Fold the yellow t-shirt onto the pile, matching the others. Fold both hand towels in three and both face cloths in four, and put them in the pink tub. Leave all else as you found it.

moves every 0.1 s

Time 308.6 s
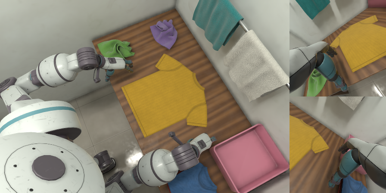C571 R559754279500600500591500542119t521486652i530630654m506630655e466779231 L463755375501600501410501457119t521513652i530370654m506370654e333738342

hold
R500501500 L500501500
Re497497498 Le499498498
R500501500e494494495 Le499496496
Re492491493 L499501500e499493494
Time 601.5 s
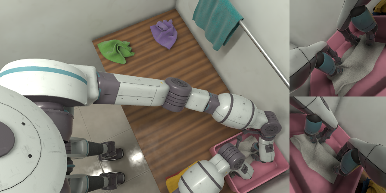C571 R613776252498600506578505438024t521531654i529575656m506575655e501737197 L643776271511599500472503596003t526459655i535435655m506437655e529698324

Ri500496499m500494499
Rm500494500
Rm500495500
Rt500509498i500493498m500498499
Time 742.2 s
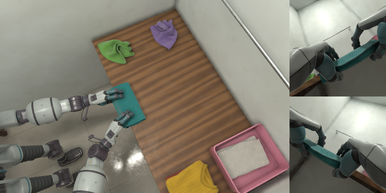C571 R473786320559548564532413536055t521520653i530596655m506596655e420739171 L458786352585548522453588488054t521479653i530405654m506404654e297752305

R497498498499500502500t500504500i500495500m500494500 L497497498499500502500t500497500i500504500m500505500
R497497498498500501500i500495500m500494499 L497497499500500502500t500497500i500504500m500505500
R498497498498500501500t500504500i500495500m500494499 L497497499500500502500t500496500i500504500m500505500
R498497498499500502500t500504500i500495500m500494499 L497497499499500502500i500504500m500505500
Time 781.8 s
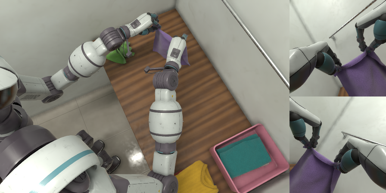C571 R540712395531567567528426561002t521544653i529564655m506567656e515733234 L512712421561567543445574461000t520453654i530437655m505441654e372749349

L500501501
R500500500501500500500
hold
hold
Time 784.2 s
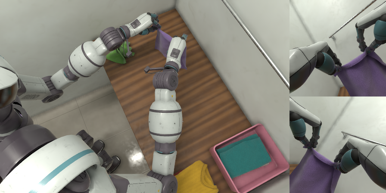C571 R540712395531567568528426561002t521544653i529564655m506567656e514734234 L512712421561567542445574461000t520453654i530437655m505441654e372749350

hold
hold
hold
hold
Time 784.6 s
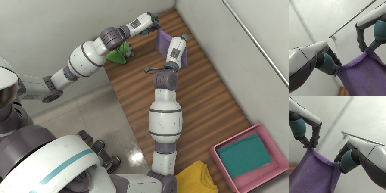C571 R540712395531567568528426561002t521544653i529564655m506567656e514734234 L512712421561567542445574461000t520453654i530437655m505441654e372749350

hold
hold
hold
hold
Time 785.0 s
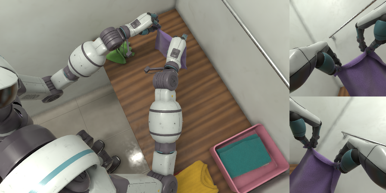C571 R540712395531567568528426561002t521544653i529564655m506567656e514734234 L512712421561567542445574461000t520453654i530437655m505441654e372749350

hold
hold
hold
hold
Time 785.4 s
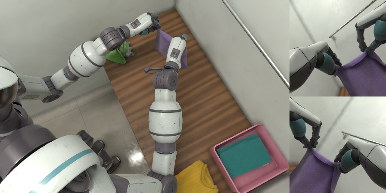C571 R540712395531567568528426561002t521544653i529564655m506567656e514734234 L512712421561567542445574461000t520453654i530437655m505441654e372749350

hold
hold
hold
hold
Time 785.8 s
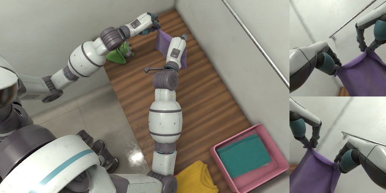C571 R540712395531567568528426561002t521544653i529564655m506567656e514734234 L512712421561567542445574461000t520453654i530437655m505441654e372749350

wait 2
B496501496
B487504485
B473509471
B460515457
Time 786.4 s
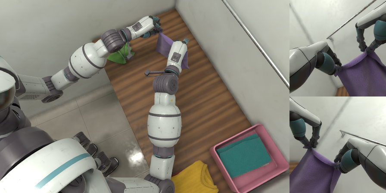C571 R542713390533567566530426560002t521544653i529564655m506567656e508734227 L514713417562568540444574463000t520453654i530437655m505441654e370749348

B450519446
B444522439
B442523436
B443522437
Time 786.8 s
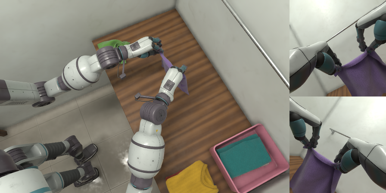C571 R536712351544567560540426553002t521544653i529564655m506567656e477734199 L514712383568567529438574474000t520453654i530437655m505441654e362749342

B447520442
B455517450
L501501501 B465513461
L502502502500500500500 B477509475
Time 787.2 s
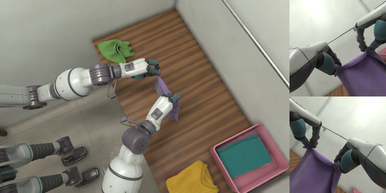C571 R528711323553566553547425547002t520544653i529564655m506568656e447734180 L511711358572567519435574483000t520453654i530437655m505441654e354750338

B490504489
hold
hold
hold
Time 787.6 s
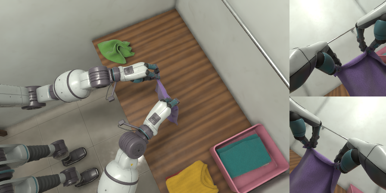C571 R527712318554567551549426546002t520544653i529564655m506568656e442734178 L510712353572567517435574484000t520453654i530437655m505441654e353750338

hold
hold
hold
hold
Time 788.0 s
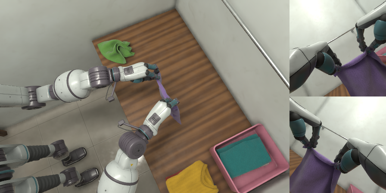C571 R526712318554567551548425546002t520544653i529564655m506568656e442734178 L510712353572567517435574485000t520453654i530437655m505441654e353750338

hold
hold
L500500500
L499500500
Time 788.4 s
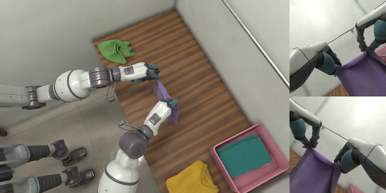C571 R527712318554567551548426546002t520544653i529564655m506568656e442734178 L510712353572567517435574485000t520453654i530437655m505441654e353750338

hold
L500500500
hold
hold
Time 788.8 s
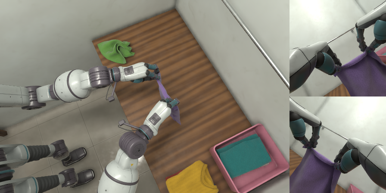C571 R527712318554567551548426546002t520544653i529564655m506568656e442734178 L510712353572567517435574485000t520453654i530437655m505441654e353750338

hold
hold
hold
hold
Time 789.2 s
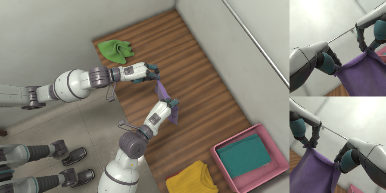C571 R527712318554567551548426546002t520544653i529564655m506568656e442734178 L510712353572567517435574485000t520453654i530437655m505441654e353750338

hold
hold
hold
hold
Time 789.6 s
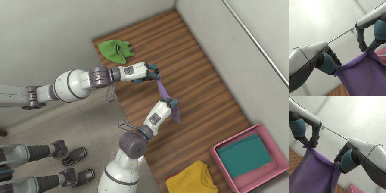C571 R527712318554567551548426546002t520544653i529564655m506568656e442734178 L510712353572567517435574485000t520453654i530437655m505441654e353750338

hold
hold
hold
hold
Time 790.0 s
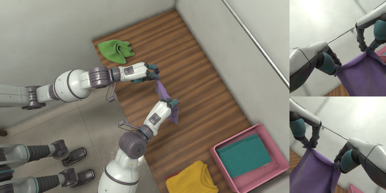C571 R527712318554567551548426546002t520544653i529564655m506568656e442734178 L510712353572567517435574485000t520453654i530437655m505441654e353750338

hold
hold
hold
hold
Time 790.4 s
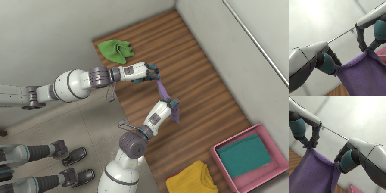C571 R527712318554567551548426546002t520544653i529564655m506568656e442734178 L510712353572567517435574485000t520453654i530437655m505441654e353750338

hold
hold
hold
hold
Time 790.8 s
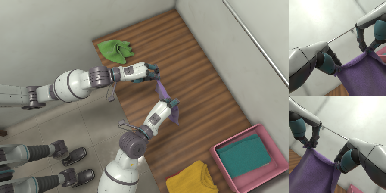C571 R527712318554567551548426546002t520544653i529564655m506568656e442734178 L510712353572567517435574485000t520453654i530437655m505441654e353750338

hold
hold
hold
hold
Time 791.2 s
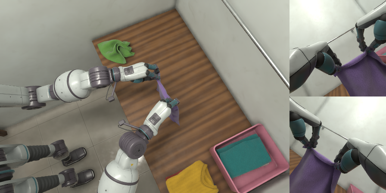C571 R527712318554567551548426546002t520544653i529564655m506568656e442734178 L510712353572567517435574485000t520453654i530437655m505441654e353750338

hold
hold
R499500499 L499500499
R492500496 L492499496
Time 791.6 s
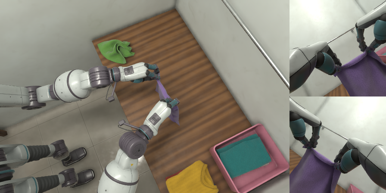C571 R527712318554567551548426546002t520544653i529564655m506568656e442734178 L510712353572567517435574485000t520453654i530437655m505441654e353750338

R484499493499500501500 L485499493500500501500
R480499491 L480499491
R479498490499500501500 L479499490499500502500
R480500490498501502500 L480500490499500503500
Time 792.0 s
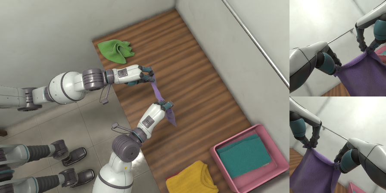C571 R519712314553568550549427547002t520544653i529564655m506568656e439735174 L502712349571568517434573484000t520453654i530437655m505441654e347751336

R481499491498501502500 L481499491499500503500
R481500492498500503500 L481500491499500503500
R480500491498500503500 L480500491499500503500
R479500490497500503500e498496488 L480500490499500504500
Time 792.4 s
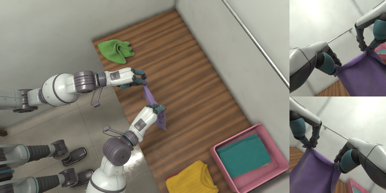C571 R511712310551571548552430548002t520543653i529563655m506568656e435735170 L494712345568571516431570483000t520453654i530437655m505441654e341752334

R479500490497500503500 L479499490499500504500
R478499490497500503500 L478500489499500505500
R475501489496500504500 L476502489499500506500
R474502489495500505500 L474502488499500506500
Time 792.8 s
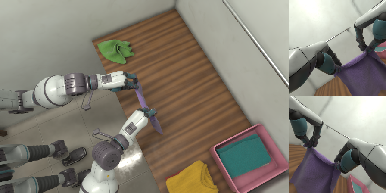C571 R501712306548576545555435552002t520543653i529563655m506567656e433734165 L485712340563576515426565482000t520453654i530437655m505441654e336752333

R474503489495500505500 L474503489499500507500
R480504491495500506500 L480504491498500508500
R487505495494500506500m501486493 L488505494498501508500
R496506499494500506500e516493503 L497506498498501508500
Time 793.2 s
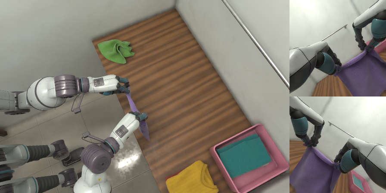C571 R492714302542582539560443556002t520543653i529563655m506567656e433733163 L475714336556582513420557481000t520452654i530437655m505441653e333752332

R502507502493500507500e519492506 L502506502498500509500
R506507503493500507500e519493510 L505506503498500510500
R507506504494500507500 L508506503498500509500
R510510505494500507500 L511511505498500509500
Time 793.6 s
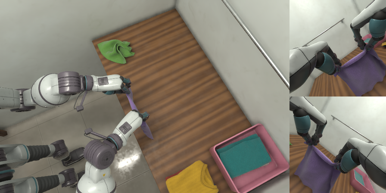C571 R493717302535588532564453560002t520543653i529563655m506567656e440731167 L476716337546588511414547480000t520452654i530437655m505441653e340751335

R515510508493500507500 L515511507498500509500
R520514511493500507500 L521514509498500510500
R524516512494500507500 L525516511498500510500
R524517511495500506500 L524517511498500508500t505471487
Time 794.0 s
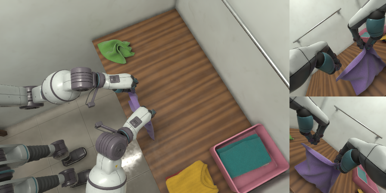C571 R500723306524594523569467564001t520543654i529562655m506566656e448729174 L484723341532594508408533478000t519446652i530440654m505444652e352749339

R522517510495500505500 L522517510498500507500
R520518510496500505500 L520519509498500506500m502506497
R520518510497500505500 L520518509498500505500t502504501i500499500m501494502
R520519509497500505500 L520520509498500505500i500497500m500493502
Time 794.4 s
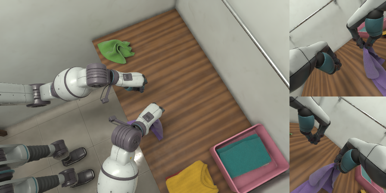C571 R509731310517597517571476566001t520542654i529562655m506566655e452728181 L493731345523597505405523478000t520446652i530438655m506442653e361747341

R520520509497500505500t505535486 L520519510498500505500t502498500i499502499m499496501e515494508
R520519509497500504500 L520520509498500505500t504479492i498515493m500503498e513491517
R519520509497500504500 L519519509498500505500t503482493i499514494m500503498e512488524
R518519510497500504500 L518519510498500504500t502496498i500505497m500499500e512489518
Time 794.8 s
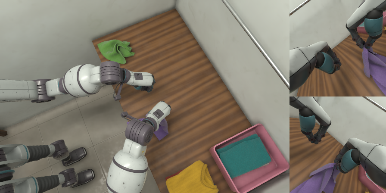C571 R517740314510599512572484567001t520542654i529562655m506566655e456726187 L501740348515599502404515477000t519445652i530436655m506439653e367743347

R518519509497500504500 L518519509498500504500t501502499i501502499m499497501
R518519508497500504500 L518520508498500504500t501504500i500500499m499496502
R518519508497500504500 L518519507498501505500i500501500
R518519509497500504500 L518518508498501505500
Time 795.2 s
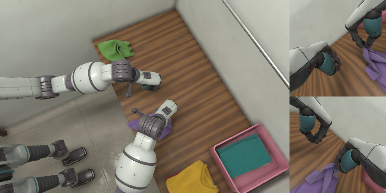C571 R525748317503600508573492568001t520542654i529562655m506566655e459725194 L508748352508600499403507477000t519448651i531435654m505436655e374740349

R518518509497500504500 L518518509498500504500t501501500
R517517509497500504500 L518518508498500504500m501501500
R517517508497499504500 L518518508498500505500e517489510
R518517507497500504500e511492516 L517516508498500505500m501501499e516484518
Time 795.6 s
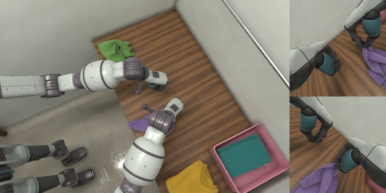C571 R532756321497600503573500569001t520542654i529562654m506565655e463723202 L516756355500600495403499477000t519449651i531435655m505436655e382736351

R517518508497500505500 L516517509498500504500t501499500e516486514
R517516508497500505500 L516516509498500504500
R516515508498500504500i499478490 L516517508498500505500
R516515508498500504500 L517515507498501504500i500501500m500501500e520485507
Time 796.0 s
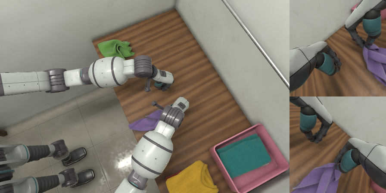C571 R539763324490599499572508568001t520542654i529561654m506565655e466720210 L522763359493599492403491478000t519449651i531435655m506436654e390731354

R517514508497500504500 L517514507498501504500e519481513
R517513508497499504500 L516513510498500505500t502499500e521481510
R517513509497499504500m500488494 L517513509498500505500
R517512508497500504500 L518512508498500505500i499502499
